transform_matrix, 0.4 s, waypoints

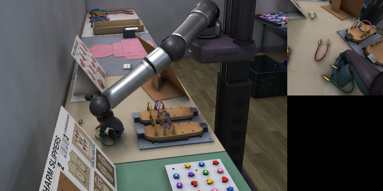R 557 248 -3, 35 -20 -92, -78 -60 -16, 1, tips 18 35 105, 19 58 107, 6 43 74, -10 40 65, -21 39 59. Base. Camera 516 1368 689, -10 -90 -42, -99 13 -4
matrix: 0.519 -0.781 0.346 0.557 -0.771 -0.603 -0.204 0.248 0.368 -0.161 -0.916 -0.003; gripper: 0.001; thumb: 0.018 0.035 0.105; index: 0.019 0.058 0.107; middle: 0.006 0.043 0.074; ring: -0.010 0.040 0.065; little: -0.021 0.039 0.059
base: 0.000 0.000 0.000

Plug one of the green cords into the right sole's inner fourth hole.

matrix: 0.518 -0.780 0.352 0.558 -0.773 -0.603 -0.199 0.248 0.367 -0.169 -0.915 -0.006; gripper: 0.000; thumb: 0.020 0.050 0.097; index: 0.022 0.044 0.099; middle: 0.006 0.043 0.069; ring: -0.010 0.040 0.061; little: -0.020 0.040 0.055
